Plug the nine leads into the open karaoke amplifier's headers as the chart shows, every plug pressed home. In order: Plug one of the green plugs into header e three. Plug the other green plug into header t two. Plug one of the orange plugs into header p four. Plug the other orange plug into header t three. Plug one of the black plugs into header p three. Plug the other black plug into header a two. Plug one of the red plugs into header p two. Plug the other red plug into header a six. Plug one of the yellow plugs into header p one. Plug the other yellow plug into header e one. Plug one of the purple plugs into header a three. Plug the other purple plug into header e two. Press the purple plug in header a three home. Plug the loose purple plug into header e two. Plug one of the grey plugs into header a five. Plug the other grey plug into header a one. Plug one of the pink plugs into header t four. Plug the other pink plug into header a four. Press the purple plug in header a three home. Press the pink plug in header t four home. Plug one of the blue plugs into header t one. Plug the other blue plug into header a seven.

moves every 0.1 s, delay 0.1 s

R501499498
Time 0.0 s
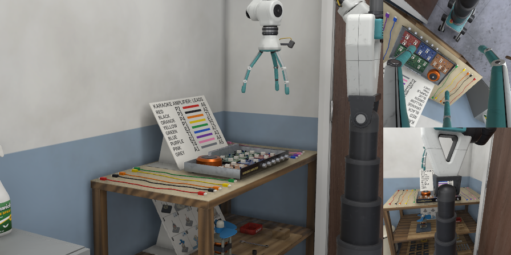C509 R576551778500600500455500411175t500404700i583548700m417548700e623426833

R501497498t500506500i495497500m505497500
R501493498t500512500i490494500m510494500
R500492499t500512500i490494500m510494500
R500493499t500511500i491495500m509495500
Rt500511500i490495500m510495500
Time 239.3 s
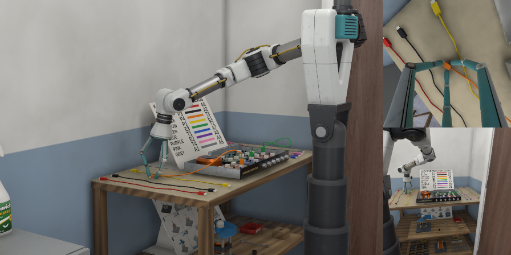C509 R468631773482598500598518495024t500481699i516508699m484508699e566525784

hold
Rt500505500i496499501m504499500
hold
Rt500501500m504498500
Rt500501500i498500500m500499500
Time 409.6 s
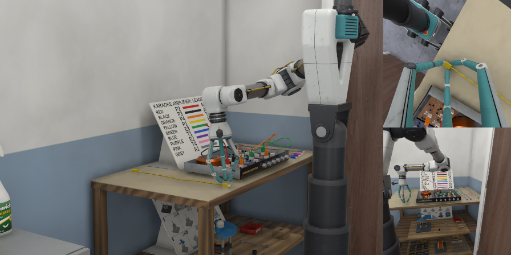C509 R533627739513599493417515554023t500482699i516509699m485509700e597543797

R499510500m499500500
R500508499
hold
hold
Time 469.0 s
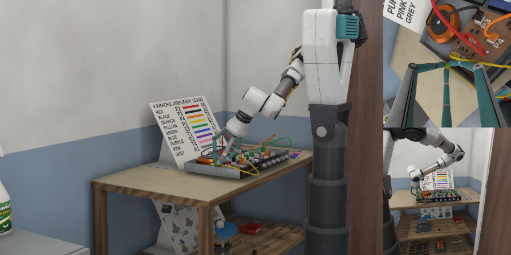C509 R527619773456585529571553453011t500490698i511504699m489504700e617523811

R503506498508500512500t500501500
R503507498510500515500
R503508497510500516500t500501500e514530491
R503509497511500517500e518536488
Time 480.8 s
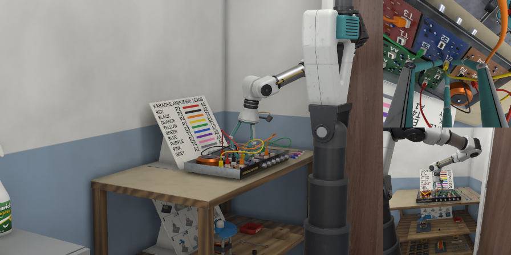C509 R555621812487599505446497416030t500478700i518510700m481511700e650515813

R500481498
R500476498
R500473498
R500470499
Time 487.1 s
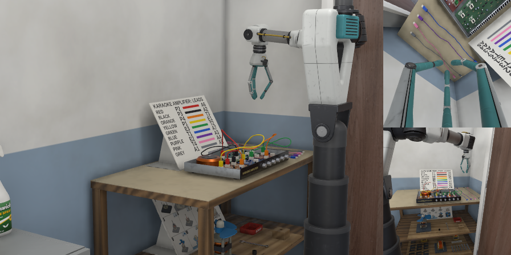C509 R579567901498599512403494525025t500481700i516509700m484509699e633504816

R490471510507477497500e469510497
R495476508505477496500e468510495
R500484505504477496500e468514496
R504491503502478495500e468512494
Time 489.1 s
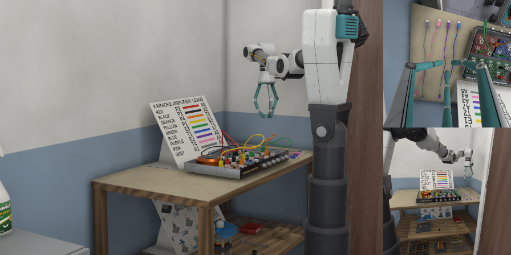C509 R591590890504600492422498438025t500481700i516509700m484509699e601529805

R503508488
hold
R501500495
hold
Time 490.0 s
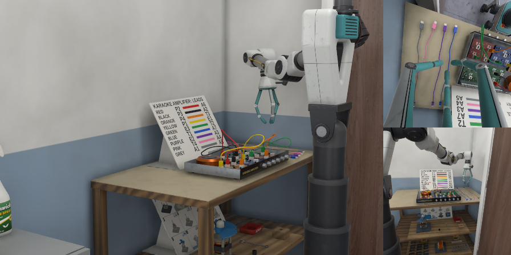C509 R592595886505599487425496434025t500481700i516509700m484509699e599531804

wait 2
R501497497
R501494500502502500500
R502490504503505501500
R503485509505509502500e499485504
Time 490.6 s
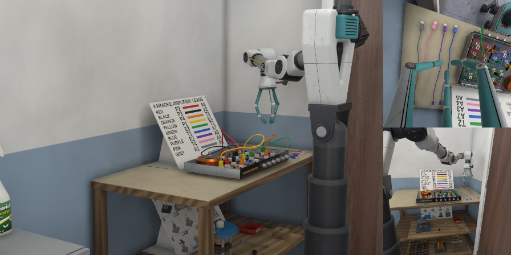C509 R592595886505599487424496435025t500481700i516509700m484509699e600531804

R504481513507512502500e496481506
R506478516508515503500e496480505
R508475518509518503500e496479505
R512473520510521503500e496478505
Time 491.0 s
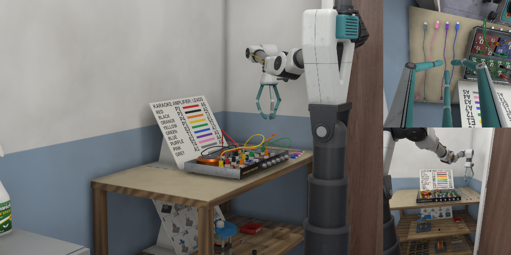C509 R593590891502600493417498444025t500481700i516509700m484509699e598528804

R515472520510524504500e495476505
R518473518510526504500e494475506
R521475516509528504500e494474505
R524479513507530504500e496473505
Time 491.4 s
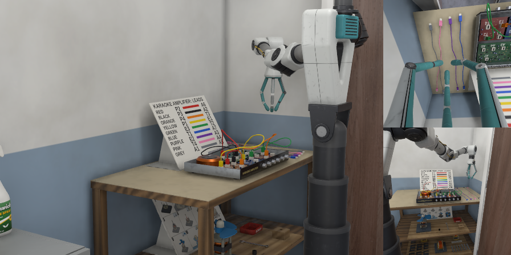C509 R597582899497600504406499466025t500481700i516509700m484509699e595522805

R525484508505530503500e496472505
R524489504503530503500e497472504
R522495498502529502500e495475503
R518501493500529502500e496475503
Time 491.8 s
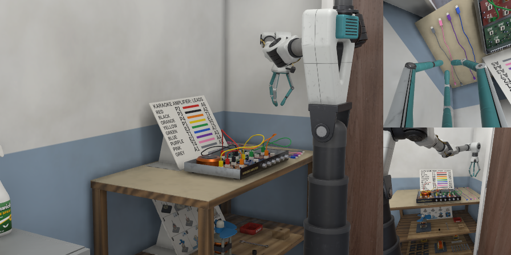C509 R604576903495599512400495499025t500481700i516509700m484509699e592514805

R514506489498527501500e496474501
R509510485497524501500e496474501
R503512482496521500500e496478500
R496514479495518499500e496480500
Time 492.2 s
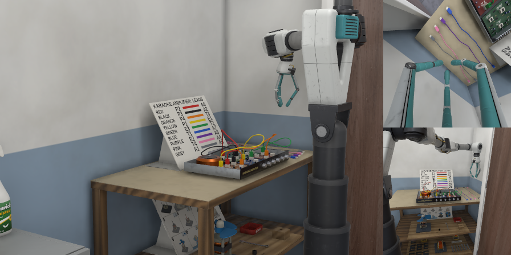C509 R610578901496599512405493530025t500481700i516509700m484509699e588506804

R490514478494516499500e498480500
R485514478494513499500
R481512479494510499500e498482499
R479512479495507498500
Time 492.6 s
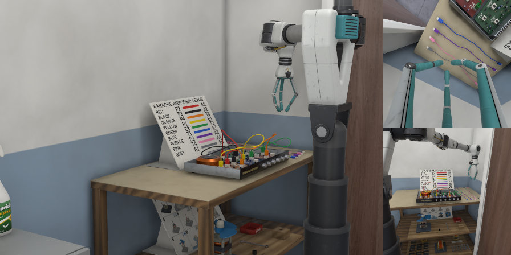C509 R607583895498600507412495548025t500481700i516509700m484509699e584498803

R477509482496505499500
R478507483497503499500
R479505486497502499500
R482503488
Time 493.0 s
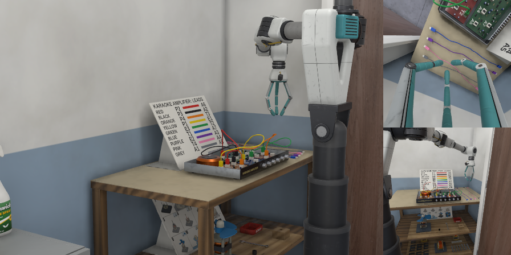C509 R600587889499600502416498554025t500481700i516509700m484509699e580495800

R485502491
R490500493
Re513481507
Re516473509
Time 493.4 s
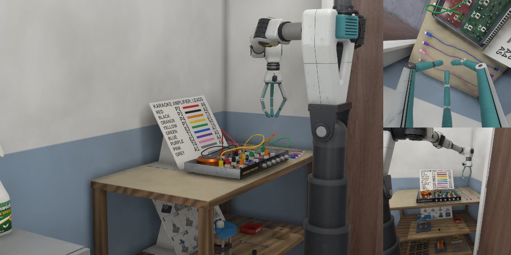C509 R595588887500600500416500555025t500481700i516509700m484509699e577496798

hold
R500498498500500500500
hold
hold
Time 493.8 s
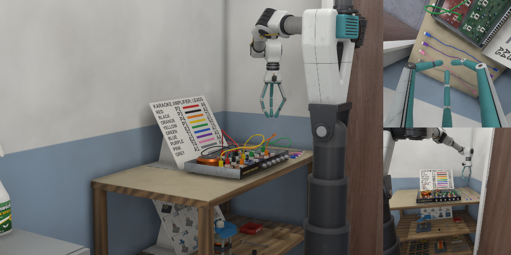C509 R595588886500600500416500555025t500481700i516509700m484509699e580488800

hold
R502498497
B500500501
R503498498 B499500502
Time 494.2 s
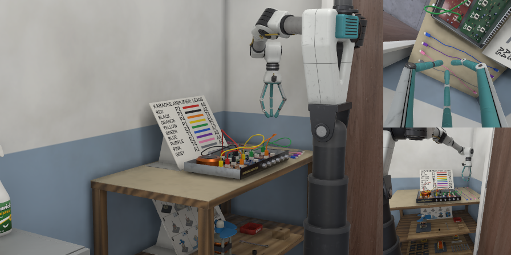C509 R595588886500600500417500555025t500481700i516509700m484509699e580488800

R504498498500501500500 B499499503
R506498498 B499499504
R507499498 B499499505
R508499499500501500500 B499499505
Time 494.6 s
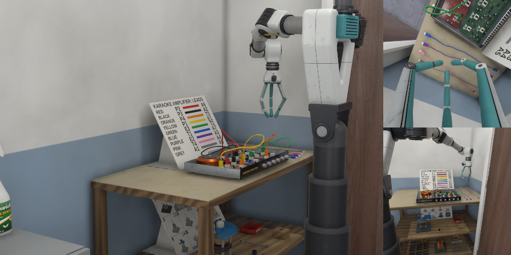C509 R594588886500600500417500555025t500481700i516509700m484509699e580488800

R509498498 B499499506
R510498498500502500500 B499499507
R511498498500502500500 B498498508
R512498498500502500500 B498498508
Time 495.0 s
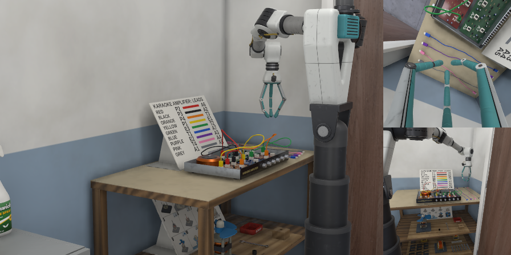C509 R594588886500600500416500555025t500481700i516509700m484509699e579488800

R514498499500502500500 B498498509
R515499499500503500500 B498498510
R515498499501503500500 B497498510
R517498499501503500500 B497498511
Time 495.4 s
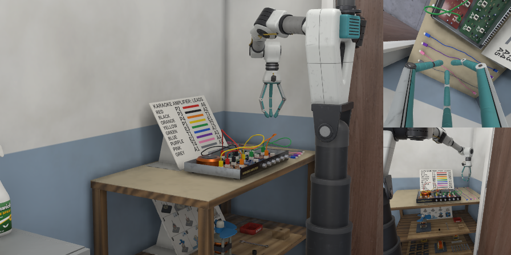C509 R594588886500600499416500555025t500481700i516509700m484509699e579488800

R518498499500503500500e512501507 B497498512
R519498499500503500500 B497497513
R520499499500503500500 B497497513
R521498499500503500500 B497497514
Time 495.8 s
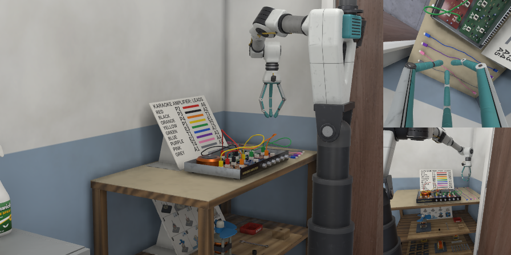C509 R594588886500600500416500555025t500481700i516509700m484509699e578487801

R522498499500504500500 B497497515
R523498499500504500500 B497497516
R524498499500504500500 B496497516
R525498500500504500500 B496497517
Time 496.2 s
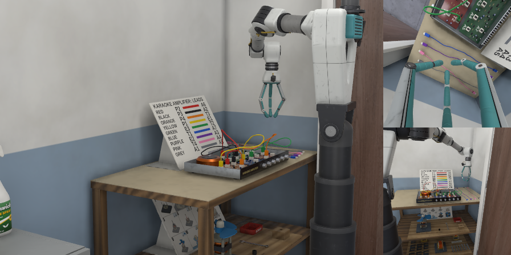C509 R593588886500600500416500555025t500481700i516509700m484509699e577486801

R526498499500504500500 B496496517
R527499499500505500500 B496496518
R528499500500505500500e516501511 B496496518
R529499500501505500500 B496496519
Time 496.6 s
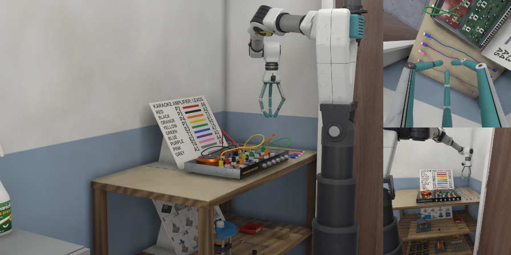C509 R593588886500600500416500554025t500481700i516509700m484509699e575485802

R530498499501505500500 B496496520
R530498499500505500500 B495496521
R531498499500505500500 B495496521
R532498500500505500500 B495496521
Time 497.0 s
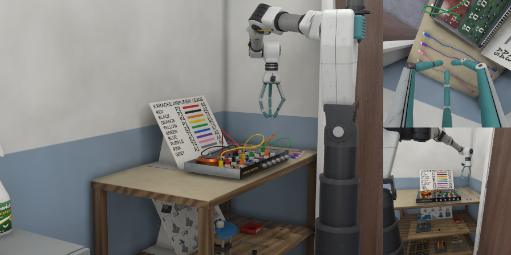C509 R593588886500600500416500554025t500481700i516509700m484509699e574484802

R533498500500506500500 B495496521
R533498500500506500500e516502512 B495496522
R534498500500506500500e518501514 B495495523
R535498500500506500500e517500512 B495495523
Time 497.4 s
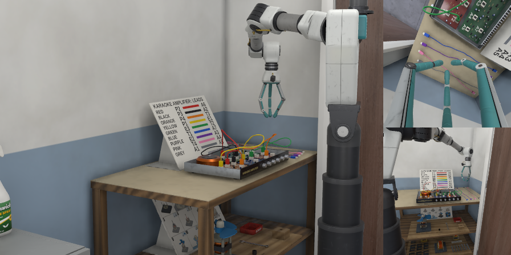C509 R593588886500600500416500555025t500481700i516509700m484509699e572483803

R535499500500506500500e517502513 B495495523
R537499500500506500500e517502513 B495495524
R536499499500506500500e516504513 B494495525
R537498500500506500500e517502513 B494495525
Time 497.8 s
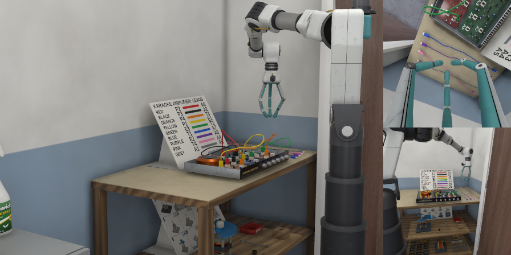C509 R593588886500600500416500555025t500481700i516509700m484509699e571482804

R538498500500506500500e517504514 B494495525
R538498500500506500500e517502513 B495495525
R538499500500506499500e517503514 B494495525
R538498500500506500500 B494495525
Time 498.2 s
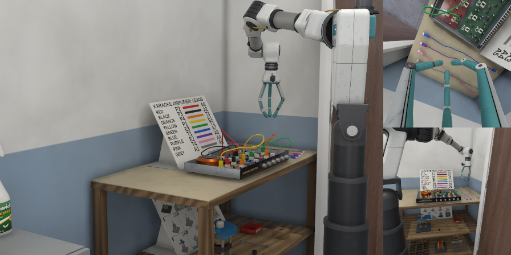C509 R593588886500600500416500554025t500481700i516509700m484509699e569481805

R540498500500507500500 B494495526
R540498500500507500500 B494495526
R539499500500507500500 B494494526
R540499500500507500500 B494494527
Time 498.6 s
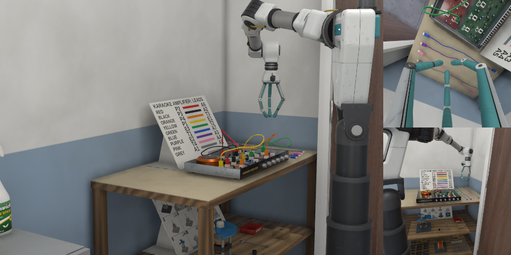C509 R593588886500600500416500554025t500481700i516509700m484509699e567480806

R541499500500507500500e519502516 B494494527
R541498501500507500500e520500516 B494495527
R541498500500507500500 B494495527
R541498500500507500500 B494495527
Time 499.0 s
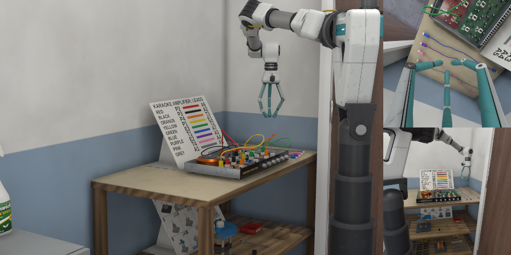C509 R592588886500600500416500554025t500481700i516509700m484509699e565479807

R541498500501506499500 B494494527
R541499500500506500500 B494494527
R541499501500506500500 B494494527
R541499501500507500500e519503517 B494495526
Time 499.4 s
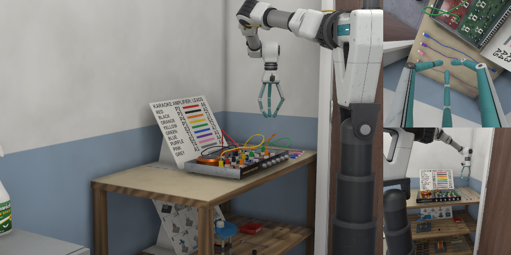C509 R592588886500600500416500554025t500481700i516509700m484509699e563478808

R541498500500507500500e519502517 B494495526
R541498500500507500500e519503517 B494495527
R541498500500507500500e518504516 B494494527
R541499501500507500500e519504517 B494494527
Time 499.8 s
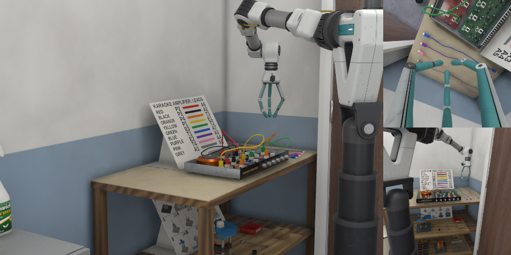C509 R592588886500600500416500554025t500481700i516509700m484509699e561478809

R540499501500507500500 B494494526
R540499501500507500500 B494495526
R540499500500506500500 B494495526
R540498500500506500500 B494495526
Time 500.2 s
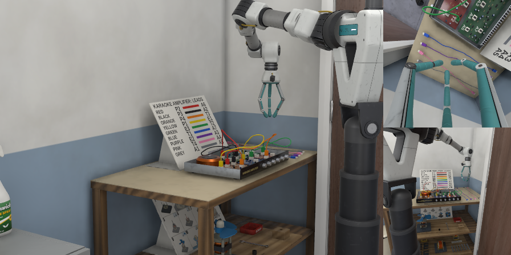C509 R592588886500600500416500554025t500481700i516509700m484509699e559478810

R539498500500506500500 B494495526
R539499500500507500500 B495495525
R538499500500507500500 B495495525
R538499500500507500500 B494495525
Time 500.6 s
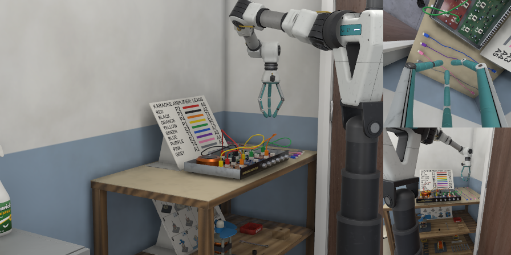C509 R592588886500600500416500554025t500481700i516509700m484509699e556479811

R537499501500506500500 B494495525
R538499501500506500500e517506517 B495495524
R537498501500506500500e518503517 B495495523
R536498501500506500500e516506516 B495495523
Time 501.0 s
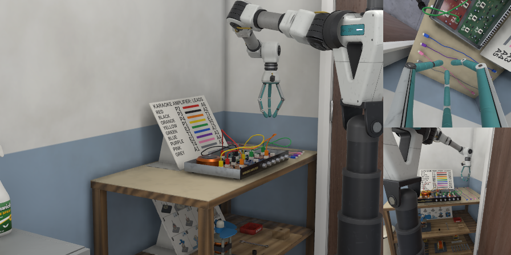C509 R592588885500600500416500554025t500481700i516509700m484509699e554480811

R536498501500506500500e515507515 B495495523
R535499501500505500500e514507514 B495496522
R533499500500505500500 B495496522
R533499500500505500500 B495496522
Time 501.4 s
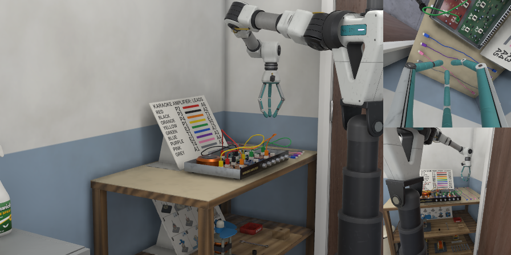C509 R593588886500600500416500554025t500481700i516509700m484509699e552480812

R533498500500506500500 B495495521
R532499501500505500500 B495496520
R532499501500505500500 B495496520
R530499500500505500500 B496496519
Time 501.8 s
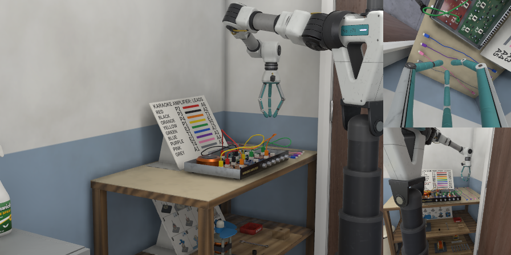C509 R593588885500600500416500554025t500481700i516509700m484509699e550482813

R529498499501505500500 B496496519
R528499500500505500500 B496496518
R527499500500504500500 B496496518
R527499501500504500500 B496497517
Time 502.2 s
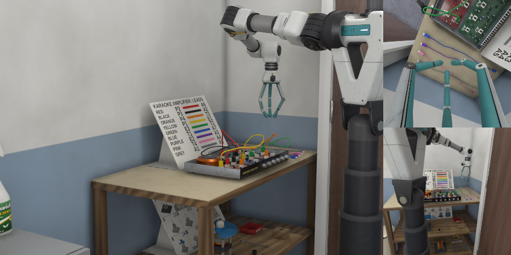C509 R593588885500600500416500554025t500481700i516509700m484509699e548484813

R525499501500504500500 B496497516
R524498500500504500500 B496497516
R524498500500504500500 B497497515
R523499500500504500500 B497497514
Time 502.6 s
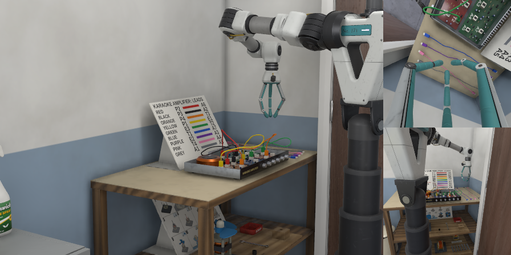C509 R593588886500600500416500554025t500481700i516509700m484509699e546486814

R522499499500504500500 B497497514
R520498500500504500500 B497497513
R519499500 B497498512
R518498500500503500500 B497498512
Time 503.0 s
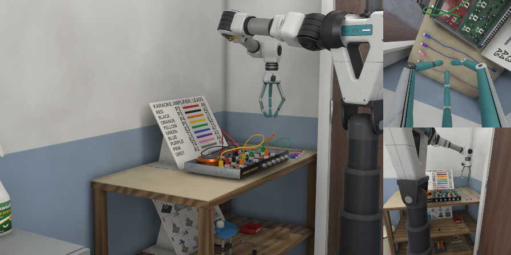C509 R593588885500600500416500555025t500481700i516509700m484509699e545488815

R517499499 B497498511
R516498499501503500500 B498498510
R515499500 B498498509
R513499500500502500500 B498498509
